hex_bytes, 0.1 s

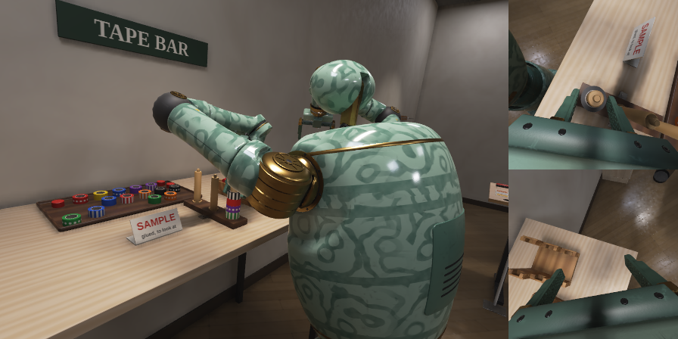R 259 105 1137, 9 87 49, 98 0 -18, 110. L -35 247 768, -25 86 -43, -86 0 51, 50. Base. Camera 345, 2 22 97, 100 -8 0

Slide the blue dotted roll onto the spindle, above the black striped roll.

8008008008008008000008147FD7D48008008008B3800800800
